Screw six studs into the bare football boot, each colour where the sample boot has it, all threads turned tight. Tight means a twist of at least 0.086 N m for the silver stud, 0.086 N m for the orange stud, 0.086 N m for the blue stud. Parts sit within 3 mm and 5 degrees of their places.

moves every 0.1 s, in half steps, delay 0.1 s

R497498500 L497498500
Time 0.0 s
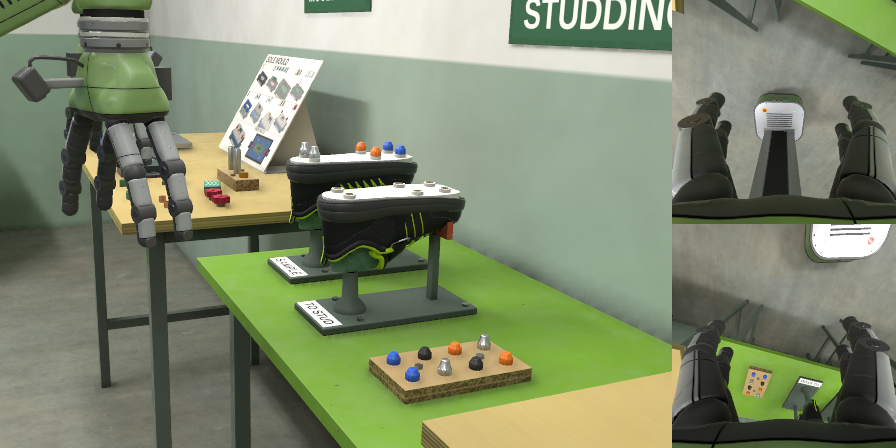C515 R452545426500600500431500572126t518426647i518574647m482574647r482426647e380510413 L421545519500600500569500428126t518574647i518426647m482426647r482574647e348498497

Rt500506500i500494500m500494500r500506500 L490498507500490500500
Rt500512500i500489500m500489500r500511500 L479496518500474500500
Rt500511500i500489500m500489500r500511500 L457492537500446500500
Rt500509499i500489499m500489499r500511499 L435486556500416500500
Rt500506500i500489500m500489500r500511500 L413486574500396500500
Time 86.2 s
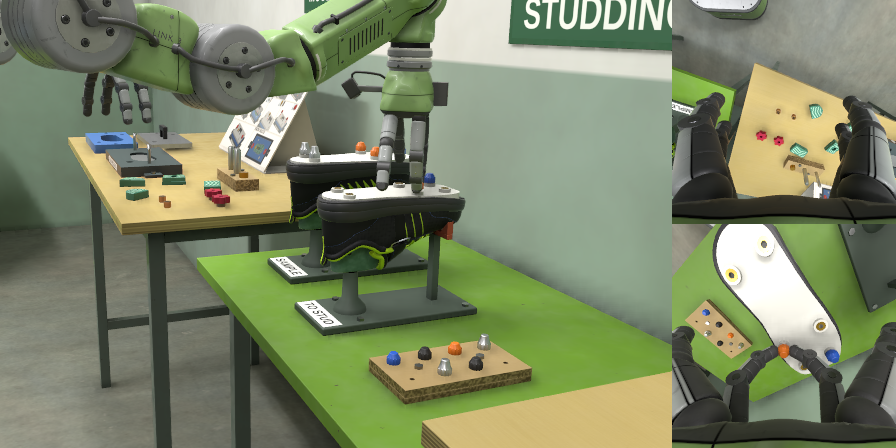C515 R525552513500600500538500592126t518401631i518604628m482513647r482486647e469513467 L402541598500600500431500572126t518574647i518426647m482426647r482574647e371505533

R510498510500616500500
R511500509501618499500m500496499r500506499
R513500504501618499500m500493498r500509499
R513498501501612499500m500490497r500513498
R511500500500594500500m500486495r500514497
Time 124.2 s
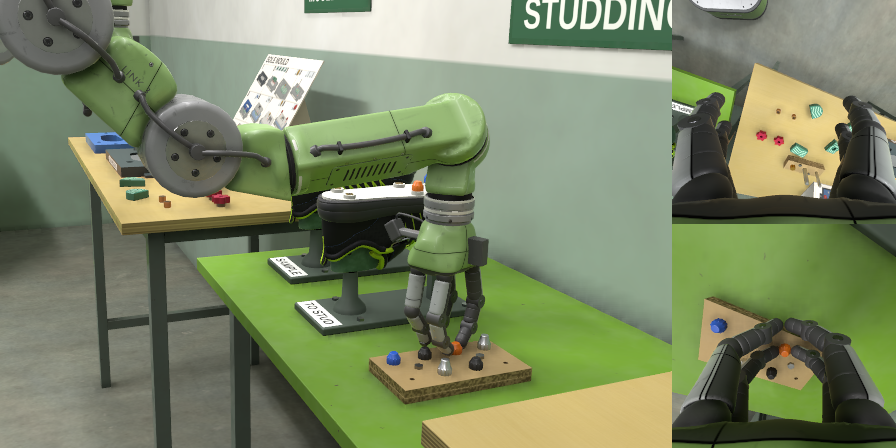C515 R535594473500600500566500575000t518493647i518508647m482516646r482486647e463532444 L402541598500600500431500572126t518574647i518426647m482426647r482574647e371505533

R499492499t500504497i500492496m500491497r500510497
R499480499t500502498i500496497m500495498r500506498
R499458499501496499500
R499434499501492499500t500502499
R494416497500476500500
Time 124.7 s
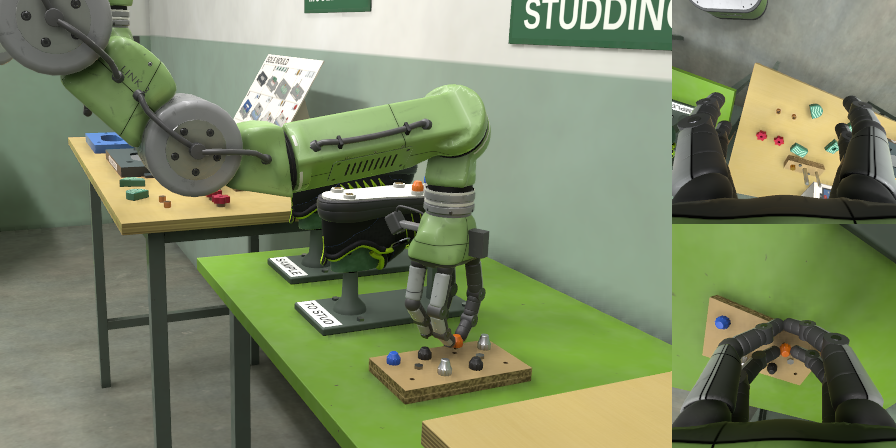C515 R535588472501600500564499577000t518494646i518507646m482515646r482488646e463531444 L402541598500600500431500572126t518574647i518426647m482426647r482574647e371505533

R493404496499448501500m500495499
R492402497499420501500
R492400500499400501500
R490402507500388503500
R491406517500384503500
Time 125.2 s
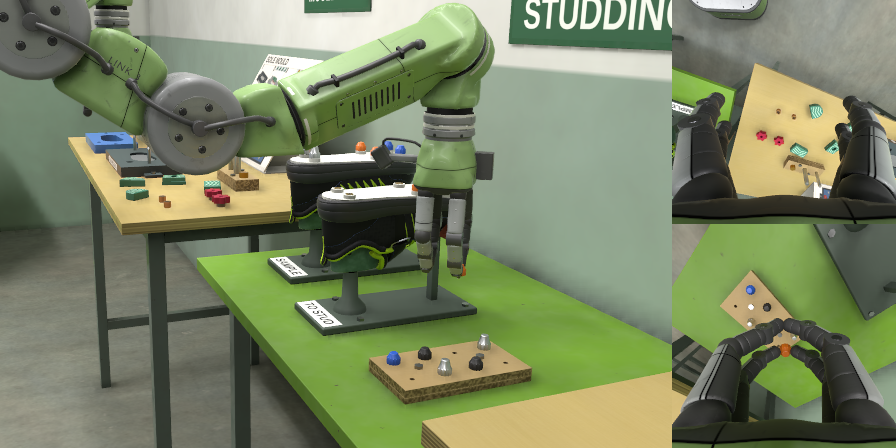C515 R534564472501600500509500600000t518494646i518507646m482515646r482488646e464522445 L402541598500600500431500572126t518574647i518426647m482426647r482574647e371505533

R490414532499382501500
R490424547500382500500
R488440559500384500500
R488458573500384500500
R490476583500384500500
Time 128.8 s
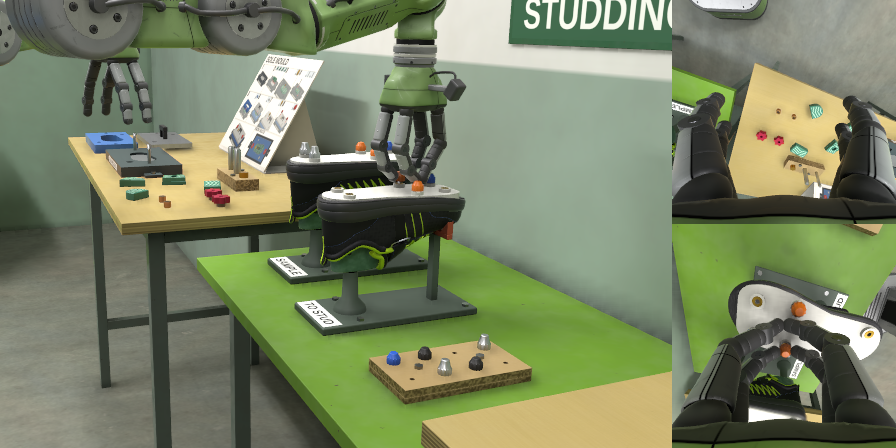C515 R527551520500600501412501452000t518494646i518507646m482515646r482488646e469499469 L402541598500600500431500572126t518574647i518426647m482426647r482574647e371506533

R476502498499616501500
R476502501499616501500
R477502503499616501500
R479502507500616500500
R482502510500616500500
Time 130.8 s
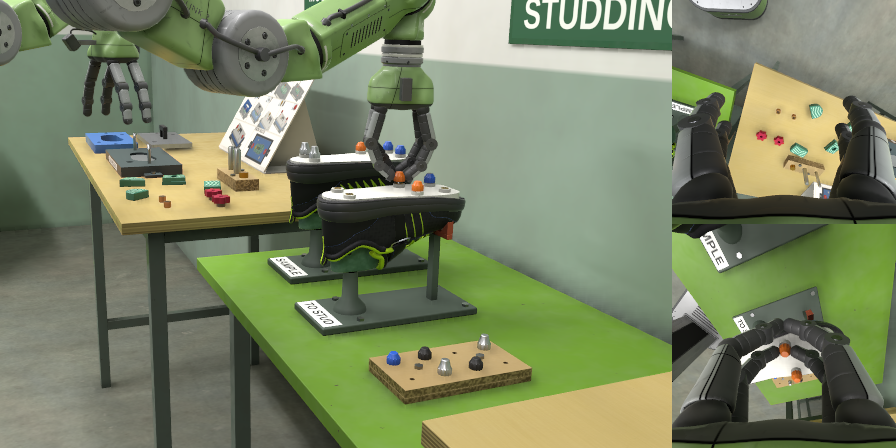C515 R524552528499600500600501507000t518494646i518507646m482515646r482487646e471509476 L402541598500600500431500572126t518574647i518426647m482426647r482574647e371506533

R499500499501500499500
hold
hold
Rt500489501i500509501m500506500r500492500
Rt500486501i500508500m500508500r500493499
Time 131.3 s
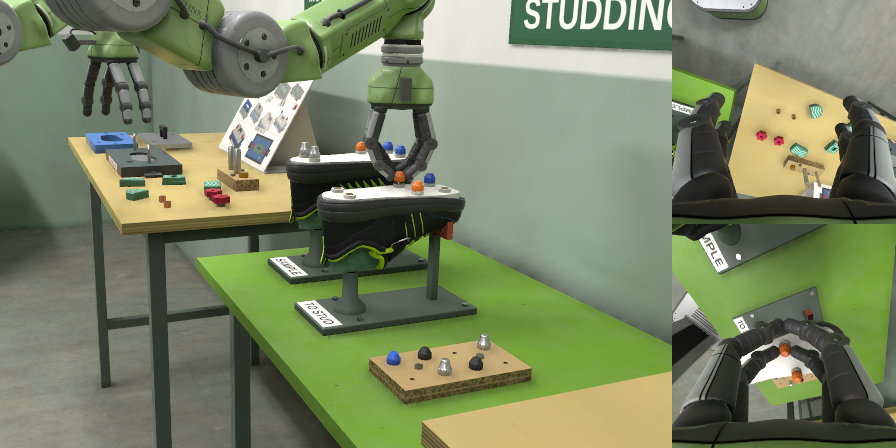C515 R524552528500600500600500507000t518492646i518507646m482515646r482486646e471510476 L402541598500600500431500572126t518574647i518426647m482426647r482574647e371506533

Rt500478504i500516504m500507499
Rt500475504i500516504m500504500r500495500
Rt500475502i500516503m500500501r500498501
Rt500474499i500516502m500498501r500500501
Rt500474497i500516501r500501501
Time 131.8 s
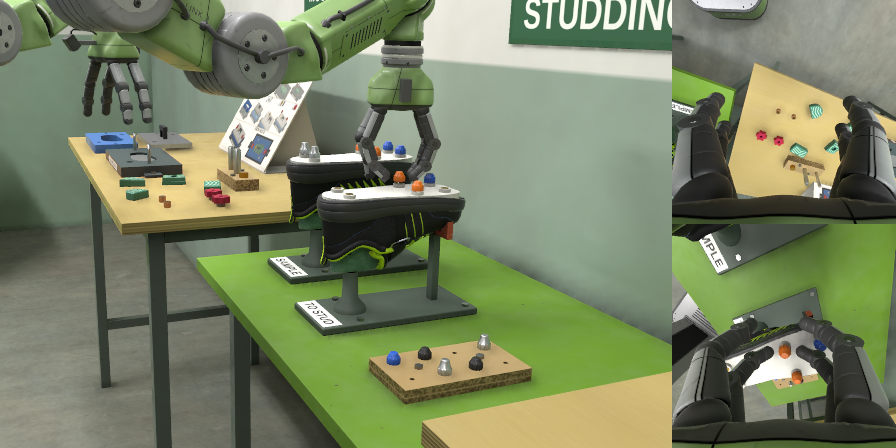C515 R524552529500600500600500508058t518455650i518530650m482521647r482479646e471510476 L402541598500600500431500572126t518574647i518426647m482426647r482574647e371506533

Rt500474495i500517501
Rt500475493i500517500
Rt500479493i500517499
Rt500485494i500517498
Rt500489496i500517497
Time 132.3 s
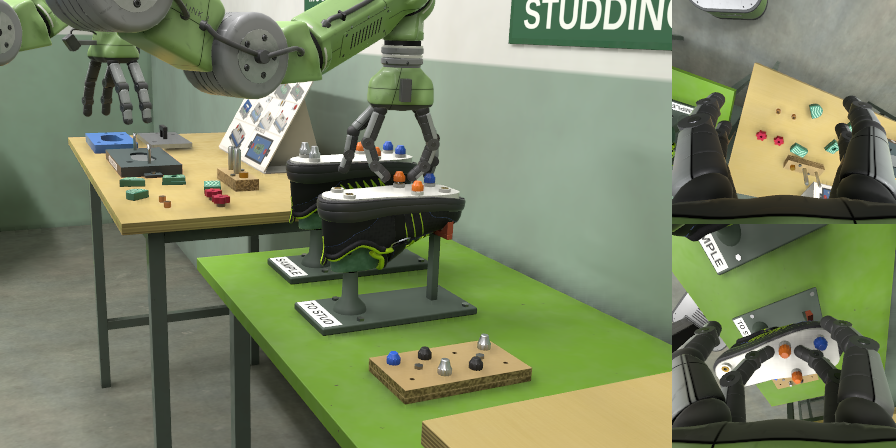C515 R524552529500600500600500507120t518419641i518555650m482520647r482480647e471510476 L402541598500600500431500572126t518574647i518426647m482426647r482574647e371506533

Rt500491496i500517496
Rt500493497i500516495
R499500496t500492496i500516494
Rt500493496i500516493
R499498496t500493495i500515492
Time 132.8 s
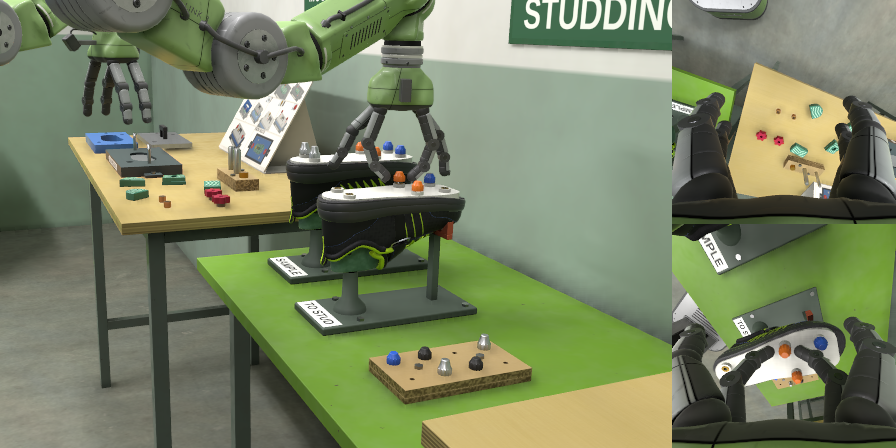C515 R524552528500600500600500507126t518406635i518579643m482520647r482480647e471510476 L402541598500600500431500572126t518574647i518426647m482426647r482574647e371506533

Rt500493495i500515491
Rt500494496i500512492
Rt500496497i500509495
R496496496500488500500t500498498i500507496
R493492496500464500500t500500499i500505497
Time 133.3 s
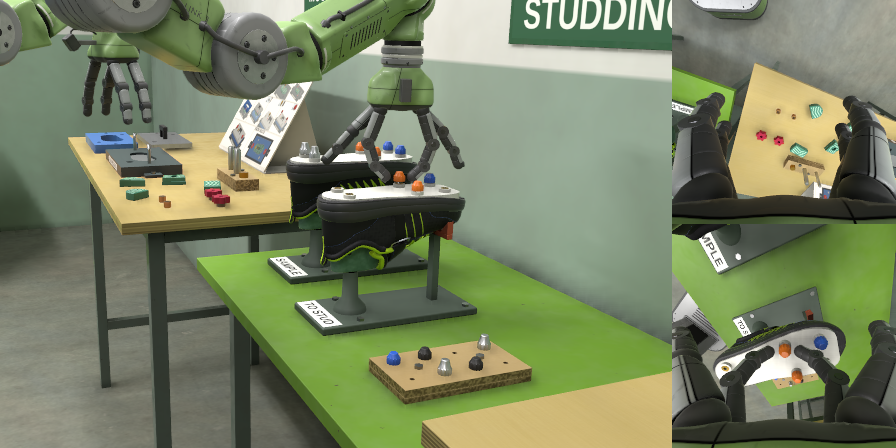C515 R524552528500600500599500510126t518398629i518597633m482520647r482480647e471510476 L402541598500600500431500572126t518574647i518426647m482426647r482574647e371506533

R489490494500434500500i500506495
R484488493500404500500t500501501i500505496
R483490489500386500500t500502501
R485492484500380500500
R487494482500378500500
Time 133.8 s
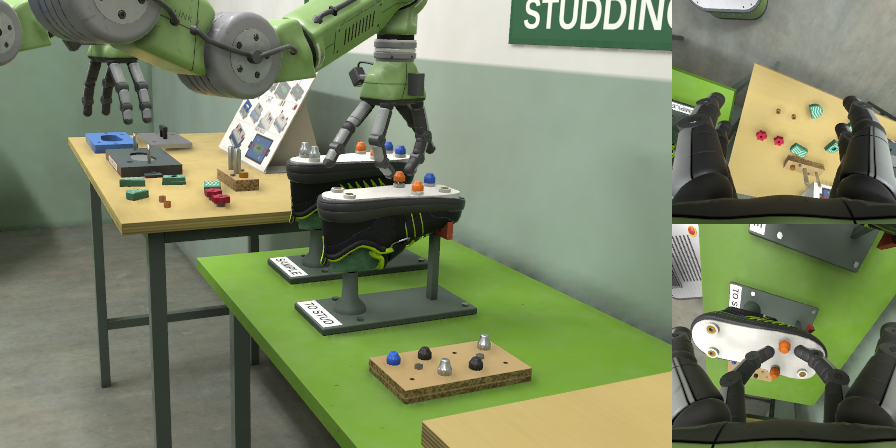C515 R520550526500600500560500580126t518400630i518603628m482520647r482480647e468510474 L402541598500600500431500572126t518574647i518426647m482426647r482574647e371506533

R492496480499378501500t500502501
R497498480499378501500
R500498480500380500500
R503500480500380500500
R509498480500378500500
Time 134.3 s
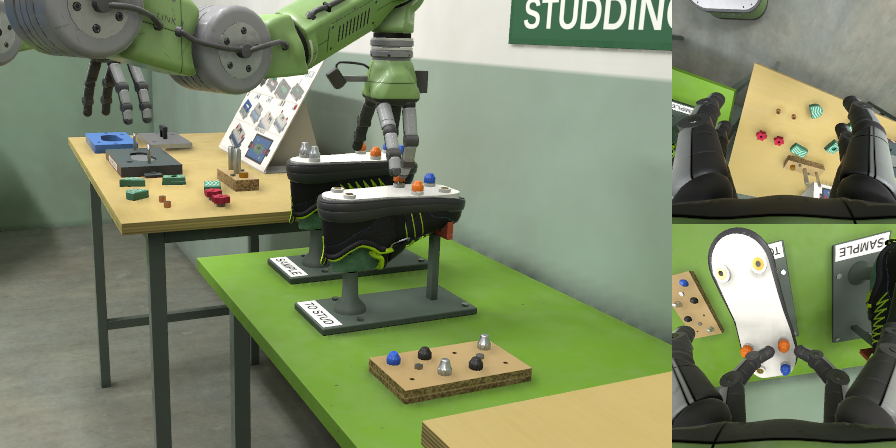C515 R520549522500600500458500591126t518402631i518603628m482520647r482480647e466508470 L402541598500600500431500572126t518574647i518426647m482426647r482574647e371506533

R511498483500378500500
R513498487500380500500
R514500489500380500500
R516498493501378499500
R517498497501378499500
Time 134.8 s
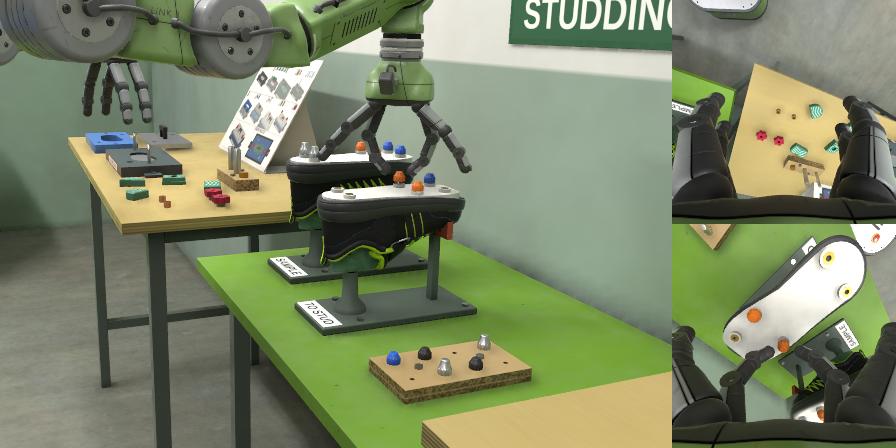C515 R524549519500600500400500505126t518402631i518603628m482520647r482480647e467503469 L402541598500600500431500572126t518574647i518426647m482426647r482574647e371506533

R517498503500378500500
R517498506500380500500
R514498509501380499500
R508498511501380499500
R506496514501378499500
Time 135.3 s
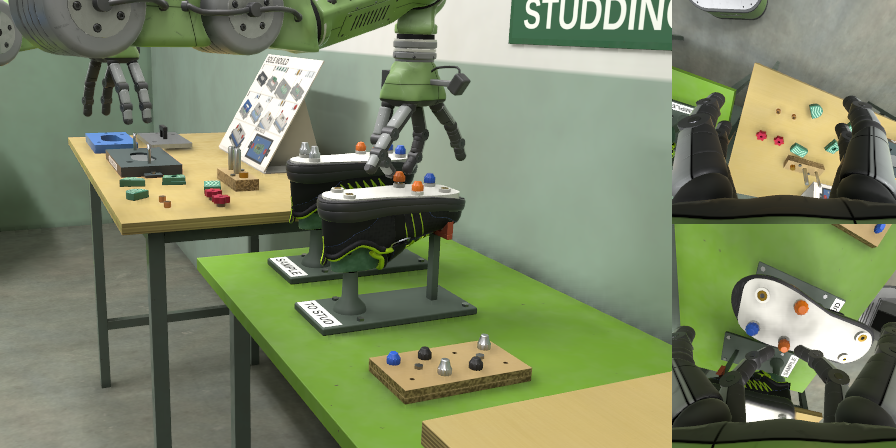C515 R528550521500600500448500415126t518402631i518603628m482520647r482480647e470496470 L402541598500600500431500572126t518574647i518426647m482426647r482574647e371506533

R503498514501378499500
R500498517501380499500
R496500516501380499500e504490513
R493500516500378500500e503496511
R489506511500380500500e500506511
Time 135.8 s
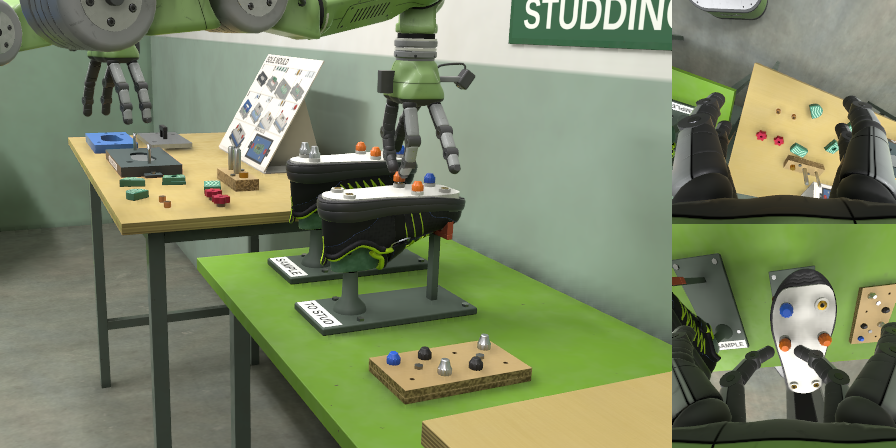C515 R528550526500600500551500414126t518402631i518603628m482520647r482480647e471492473 L402541598500600500431500572126t518574647i518426647m482426647r482574647e371506533

R486506511500380500500e497502508
R484510507500392500500
R487508504500414500500
R490508499501444501500
hold
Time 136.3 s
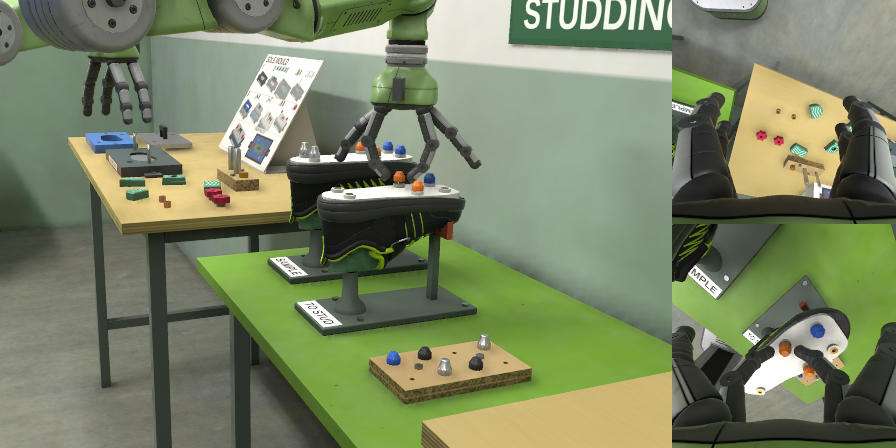C515 R525552528499600500598501480126t518402631i518603628m482520647r482480647e470492474 L402541598500600500431500572126t518574647i518426647m482426647r482574647e371506533

R500498497501494499500
R500498497
hold
hold
Rm500490500r500510500
hold
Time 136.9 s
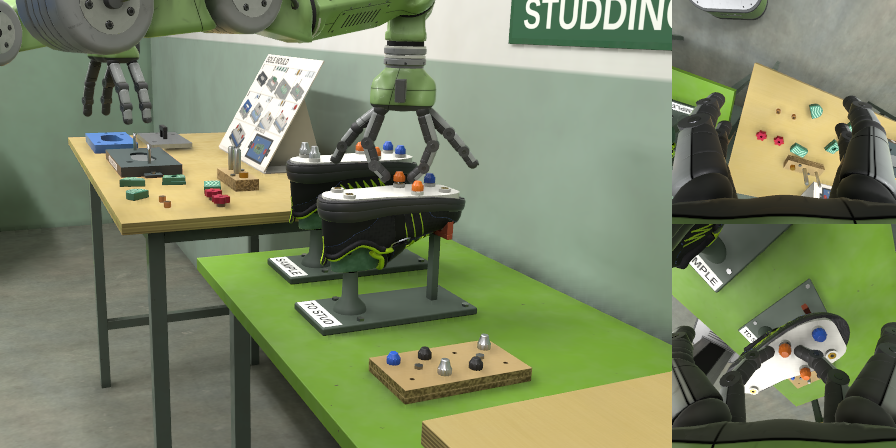C515 R525552528500600500599500483126t518402631i518603628m482518647r482481647e469492474 L402541598500600500431500572126t518574647i518426647m482426647r482574647e371506533

hold
Rm500490499r500506500
Rm500486497r500510498
Rm500485496r500513497
Rm500482493r500516494
Rm500481492r500518492
Rr500519492
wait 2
R500502497500522500500
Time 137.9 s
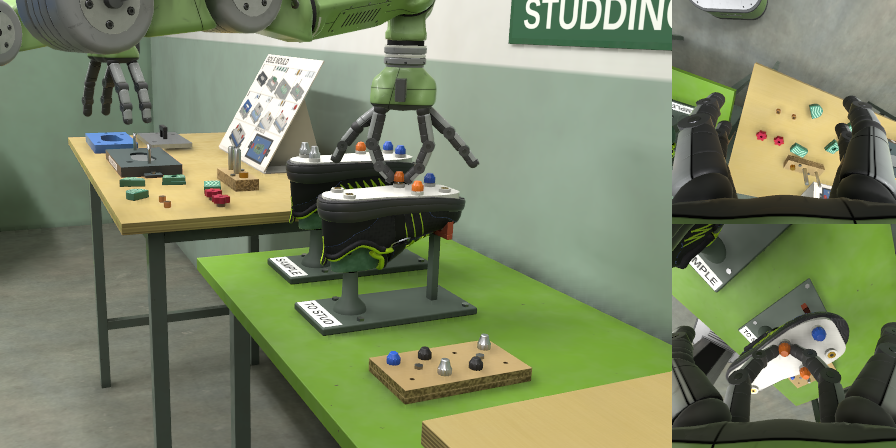C515 R525552528500600500598500483126t518402631i518603628m482514649r482487648e469492474 L402541598500600500431500572126t518574647i518426647m482426647r482574647e371506533

R504502496500550500500
R510500493501582501500
R511500489501604501500
R511502486500614500500
R509502483500616500500
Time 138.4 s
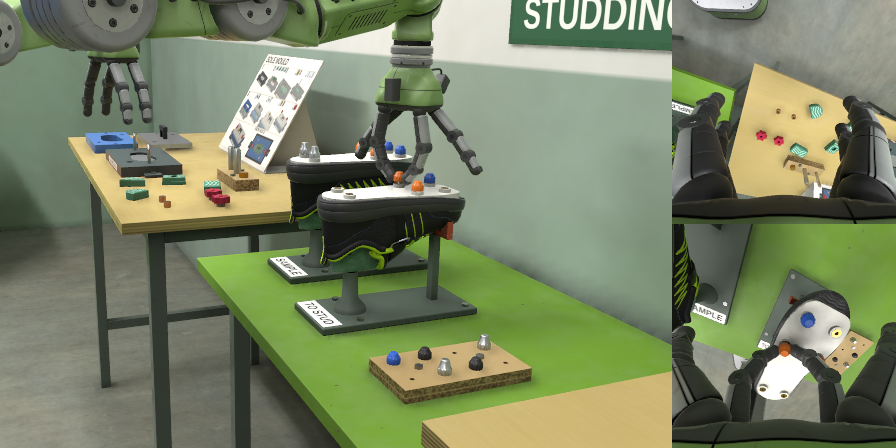C515 R528552526500600500563500422126t518402631i518603628m482514649r482487648e471495474 L402541598500600500431500572126t518574647i518426647m482426647r482574647e371506533

R504500482500618500500
R502502479500618500500
R497502480500616500500
R494502480500616500500
R490502482500616500500
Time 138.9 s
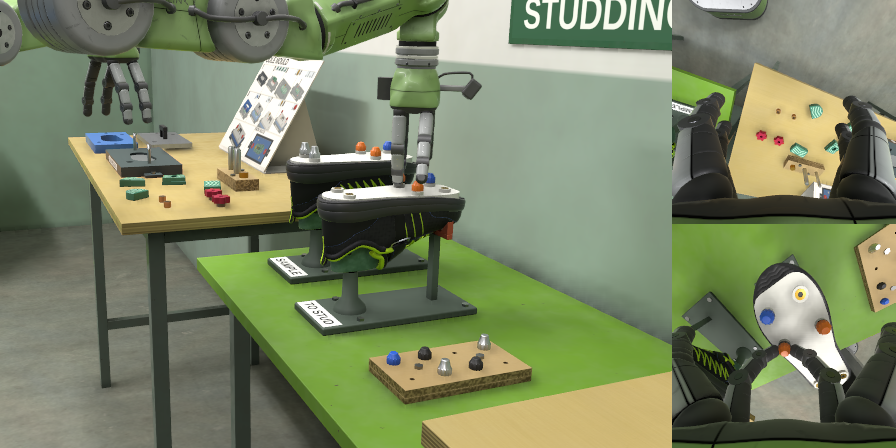C515 R528552522500600501465501406126t518402631i518603628m482513649r482487648e471501471 L402541598500600500431500572126t518574647i518426647m482426647r482574647e371506533

R489500483500616500500
R485502484500616500500
R483502489499618501500
R480502491499616501500
R480502494499616501500
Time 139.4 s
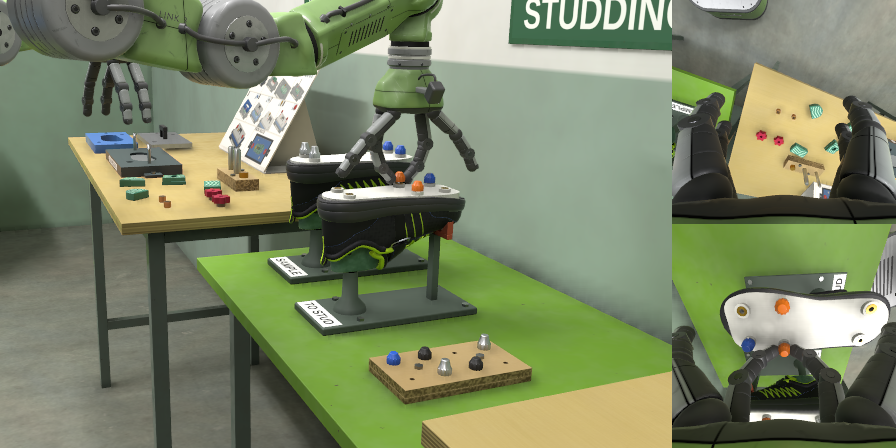C515 R525552519500600500402501482126t518402631i518603628m482513648r482487648e468508469 L402541598500600500431500572126t518574647i518426647m482426647r482574647e371506533

R480502500499616501500
R480502503499616501500
R483502506500616500500
R483502508500616500500
R486502511499616501500
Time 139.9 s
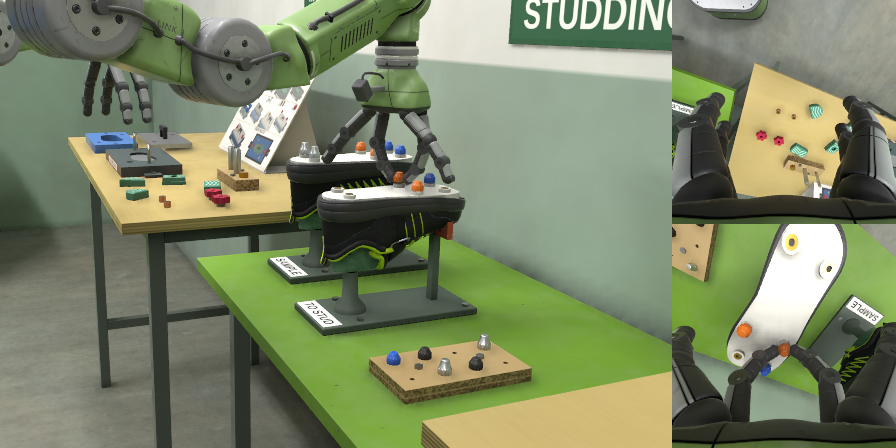C515 R521552521501600500434501575126t518402631i518603628m482513649r482487648e467513470 L402541598500600500431500572126t518574647i518426647m482426647r482574647e371506533

R489502514499616501500
R493500516500616503500
R496502516501616501500
R500502514500616500500
R503502514500616500500
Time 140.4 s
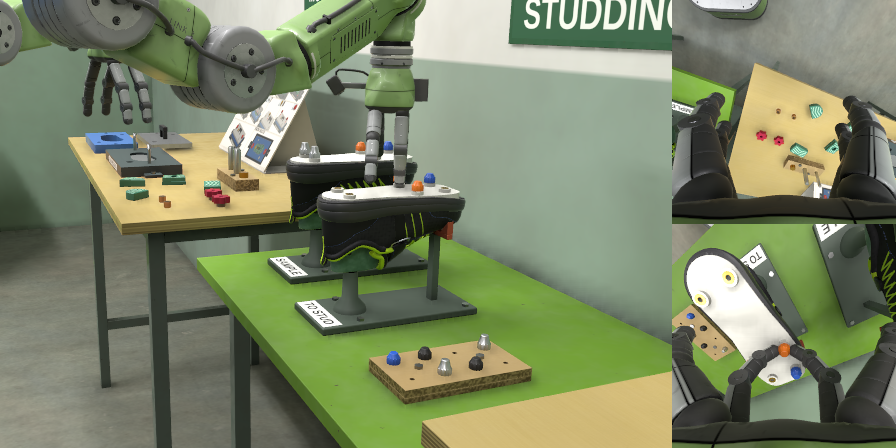C515 R520552525500600499530500595126t518402631i518603628m482513649r482487648e468514473 L402541598500600500431500572126t518574647i518426647m482426647r482574647e371506533

R507502513501616501500
R510500510501616501500
R513502507500616500500
R513502504500614500500
R510500501500594500500
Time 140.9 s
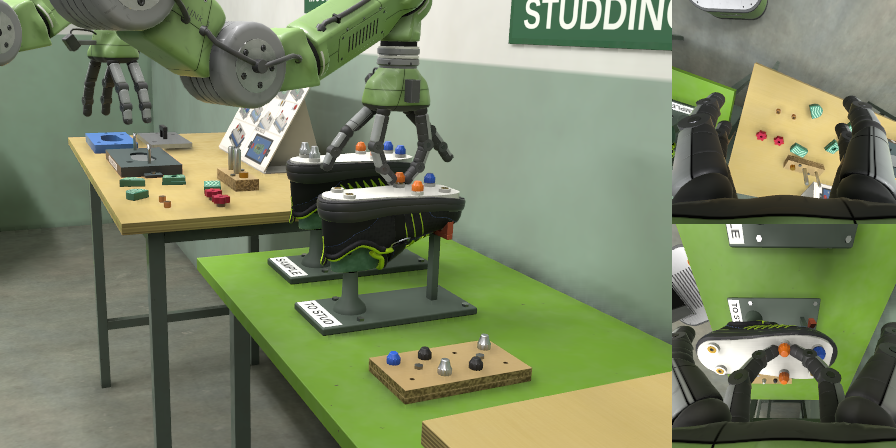C515 R523552528500600499597500523126t518402631i518603628m482513648r482487648e471512476 L402541598500600500431500572126t518574647i518426647m482426647r482574647e371506533

R507502499501568501500
R503502497503538500500
hold
hold
hold
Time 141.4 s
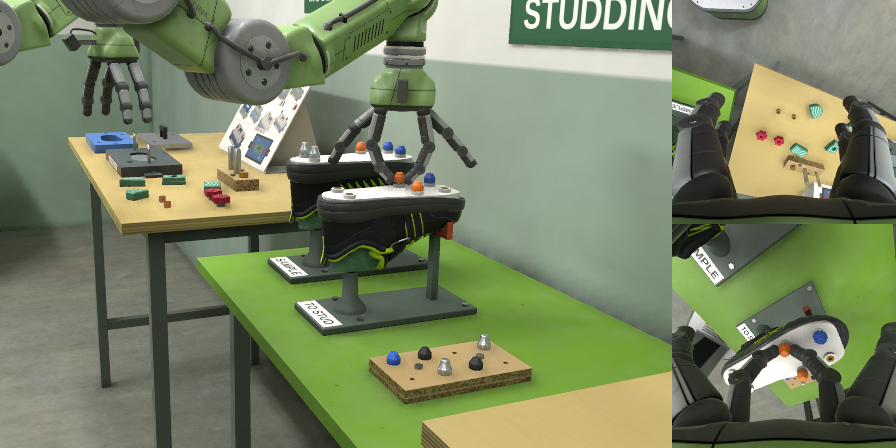C515 R524552528500600500600500491126t518402631i518603628m482514649r482487648e472512476 L402541598500600500431500572126t518574647i518426647m482426647r482574647e371506533

Rm500506500r500491500
Rm500509500r500489500
Rm500511500r500490499
R499498499m500508500r500494500
Rm500500499r500501499
Rm500496499
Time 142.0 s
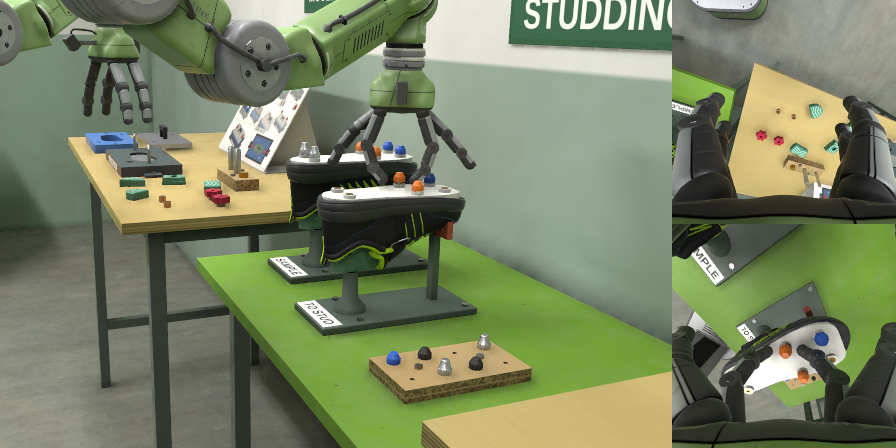C515 R524553528500600500600500491126t518402631i518603628m482524648r482477648e471512476 L402541598500600500431500572126t518574647i518426647m482426647r482574647e371506533

Rm500496499r500503499
hold
Rm500499499
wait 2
R494498497500476500500
R492498497500450500500
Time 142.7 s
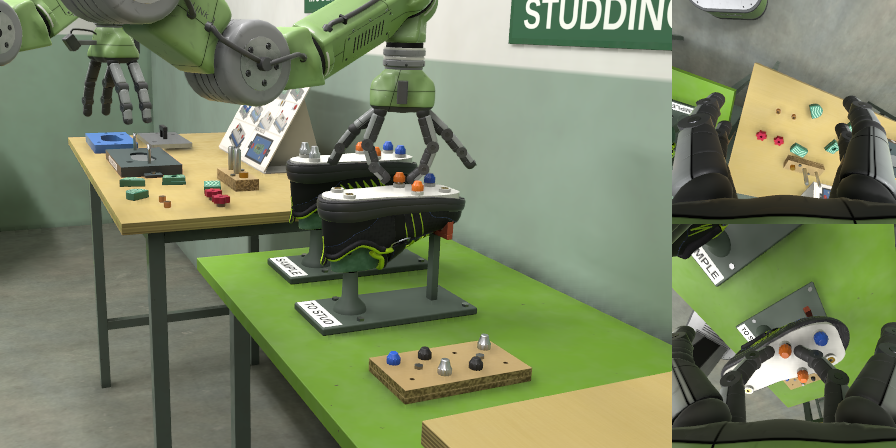C515 R524553528500600500600500497126t518402631i518603628m482519647r482480647e471512476 L402541598500600500431500572126t518574647i518426647m482426647r482574647e371506533

R486496494500420500500
R483496491500398500500
R482498490500386500500
R485498487500384500500
R487498484500384500500
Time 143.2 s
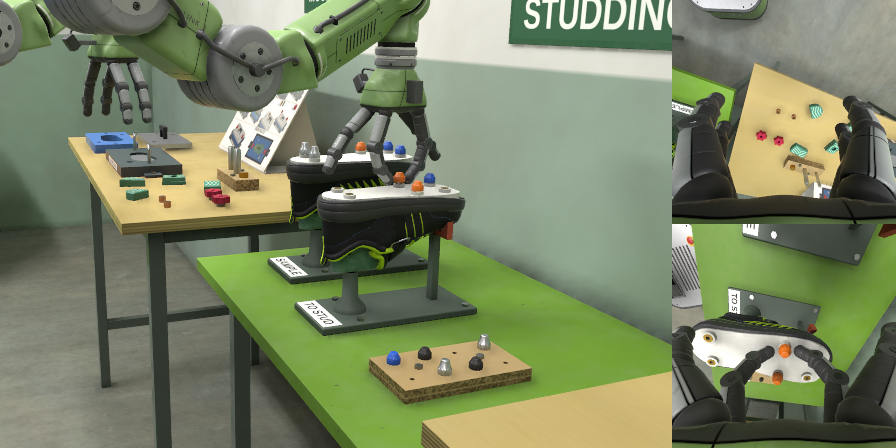C515 R521552527500600500567500574126t518402631i518603628m482520647r482480647e469514475 L402541598500600500431500572126t518574647i518426647m482426647r482574647e371506533

R490498482500384500500
R494498480500382500500
R497498480500382500500
R502500479500384500500
R506498480500384500500
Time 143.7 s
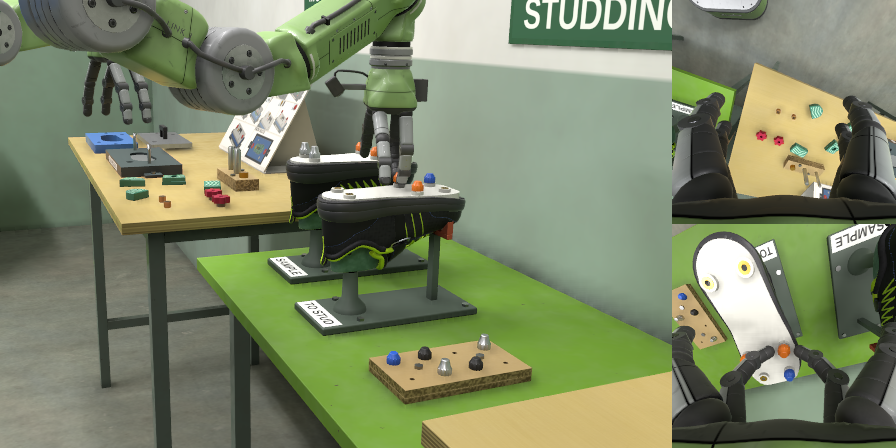C515 R520552522500600500470500595126t518402631i518603628m482520647r482480647e467514471 L402541598500600500431500572126t518574647i518426647m482426647r482574647e371506533

R509498483499384499500
R510498484499384499500
R513498487500384500500
R514498492500384500500
R517498494500384500500
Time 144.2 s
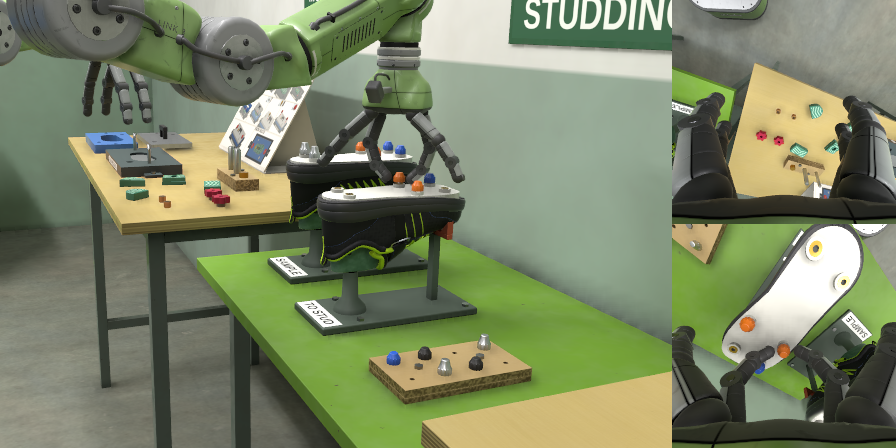C515 R523552519500600500403500523126t518402631i518603628m482520647r482480647e468510469 L402541598500600500431500572126t518574647i518426647m482426647r482574647e371506533

R517498497500384500500
R516498501501384499500
R514498506501384499500
R513498510501384499500
R511498511500384500500
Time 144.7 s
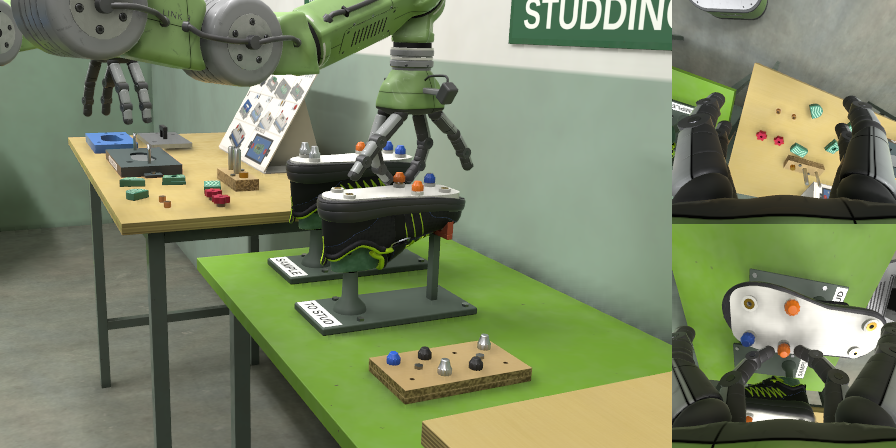C515 R527552521500600500430500428126t518402631i518603628m482520647r482480647e470505470 L402541598500600500431500572126t518574647i518426647m482426647r482574647e371506533

R507498513500384500500
R503498514501384499500
R499498516501384499500
R496498516501384499500
R494498514500384500500
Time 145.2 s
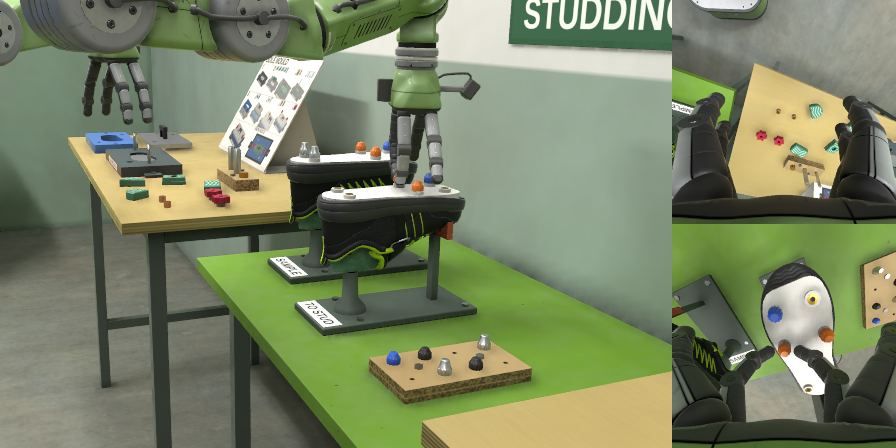C515 R528552525500600500526500404126t518402631i518603628m482520647r482480647e471498473 L402541598500600500431500572126t518574647i518426647m482426647r482574647e371506533

R490498513500384500500
R487498510501384499500
R484500507503388500500
R484498504501406501500
R489496503500432500500
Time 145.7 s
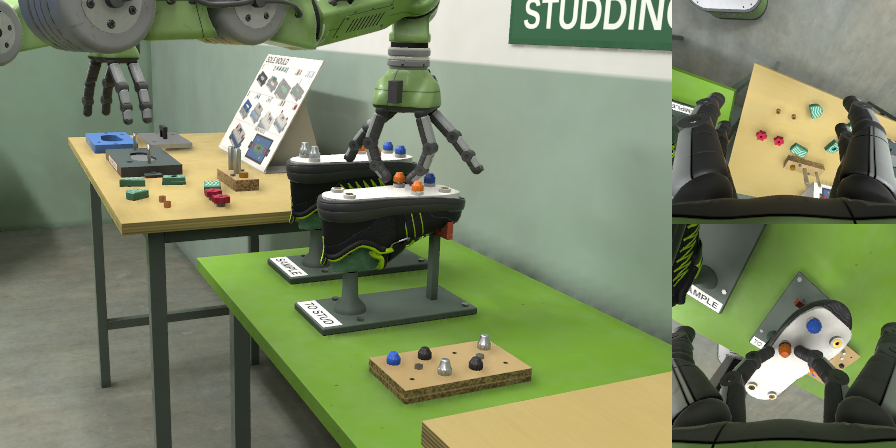C515 R525552528499600500595501468126t518402631i518603628m482520647r482480647e470494474 L402541598500600500431500572126t518574647i518426647m482426647r482574647e371506533

R494498500500462500500e500482503 Le503502503
hold
hold
R499500496
Rm500492500r500509500
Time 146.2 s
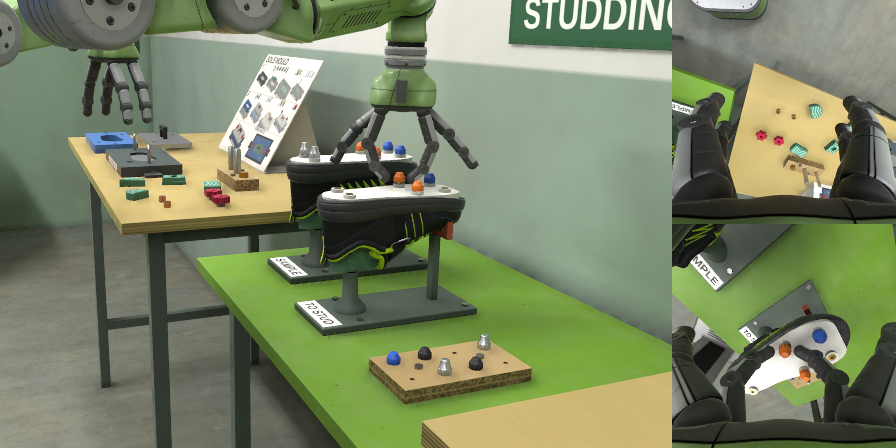C515 R525552528499600500599501484126t518402631i518603628m482520647r482480647e470492474 L402541598500600500431500572126t518574647i518426647m482426647r482574647e371506533

Rm500490500r500510500
hold
Rm500492499r500506500
Rm500487497r500509498
Rm500485496r500513496
Rm500484495r500516494
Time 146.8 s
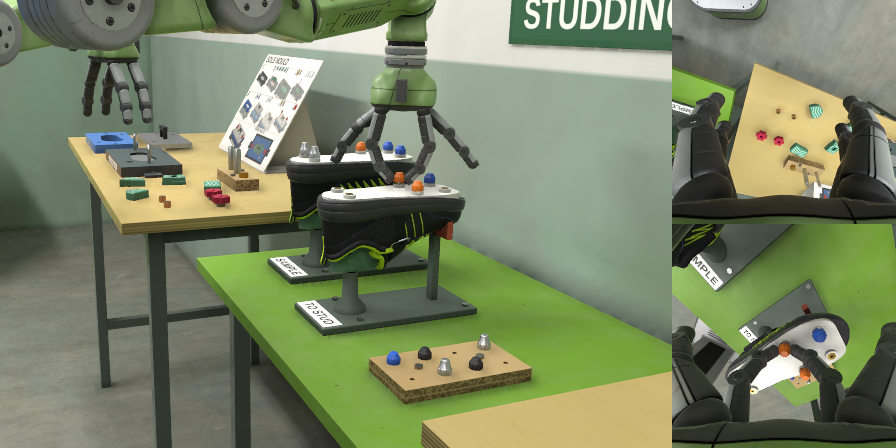C515 R525552528500600500599501484126t518402631i518603628m482514649r482487648e470492474 L402541598500600500431500572126t518574647i518426647m482426647r482574647e371506533

Rm500481492r500518492
Rr500519492
hold
hold
R500500497500524500500
R504500496500550500500
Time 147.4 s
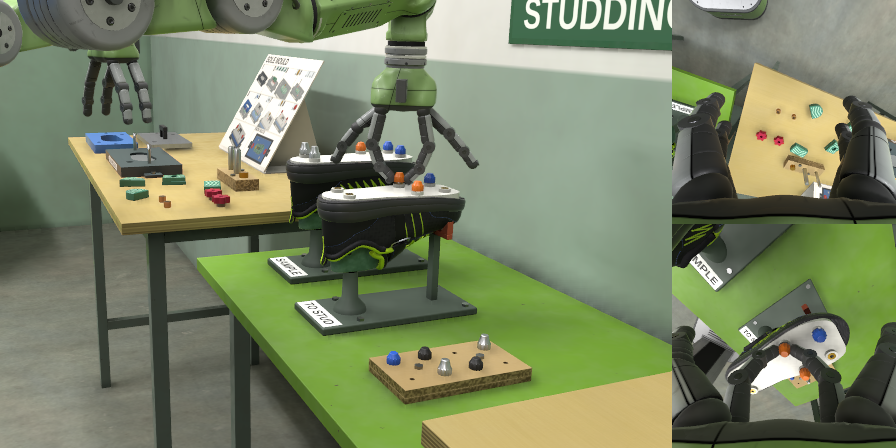C515 R525552528499600500598501483126t518402631i518603628m482514648r482487648e470492474 L402541598500600500431500572126t518574647i518426647m482426647r482574647e371506533

R510500493500580500500
R511500489500604500500
R511500486500616500500
R509500483500618500500
R504500482501618499500
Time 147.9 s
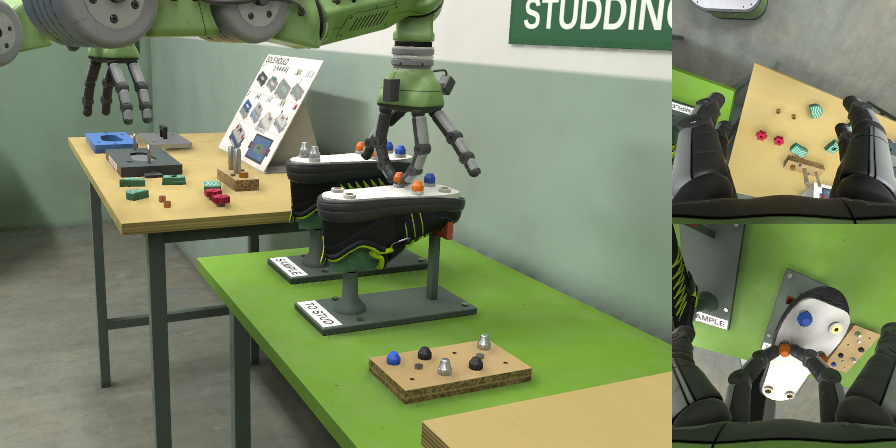C515 R528552526499600500555500416126t518402631i518603628m482514648r482487648e472496473 L402541598500600500431500572126t518574647i518426647m482426647r482574647e371506533

R500500480501618499500
R497500480500616500500
R494500480500616500500
R490500482500616500500
R487500484500618500500
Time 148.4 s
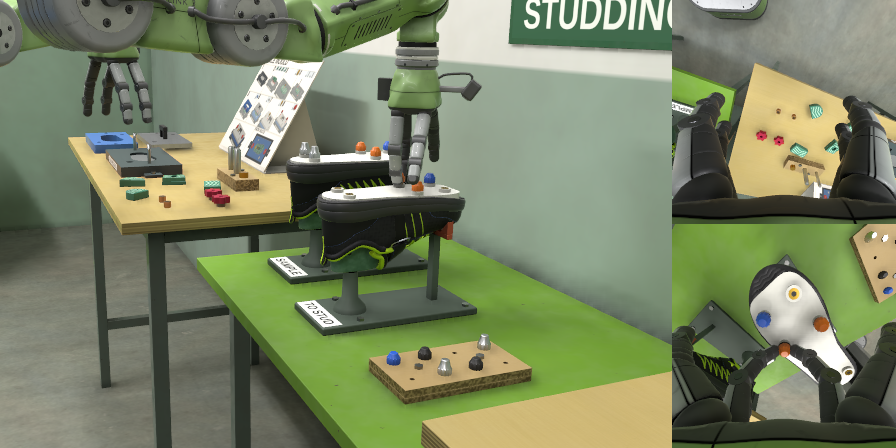C515 R528552522500600501455501410126t518402631i518603628m482513648r482487648e470503470 L402541598500600500431500572126t518574647i518426647m482426647r482574647e371506533

R483500486499618501500
R483500489499616501500
R482500493500616500500
R480500497500616500500
R480500500500616500500
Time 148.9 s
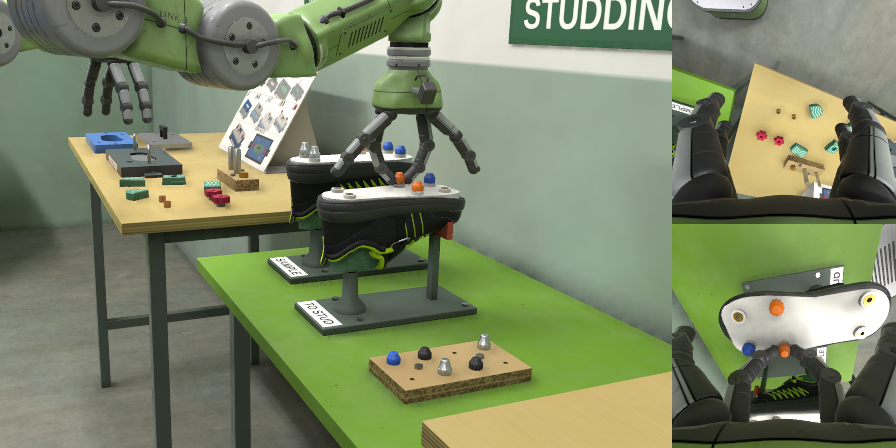C515 R524552519501600500400501493126t518402631i518603628m482513648r482487648e468509469 L402541598500600500431500572126t518574647i518426647m482426647r482574647e371506533

R480500503499618501500
R483500506499618501500
R484500510500616500500
R487500513500616500500
R490500513501616501500
